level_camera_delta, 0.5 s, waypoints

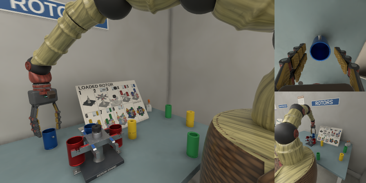R -410 258 524, -1 100 0, 52 1 86, 70. Base. Camera 349, 0 18 98, 100 2 0

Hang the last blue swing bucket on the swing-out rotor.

R500503500500500500476 B500500500
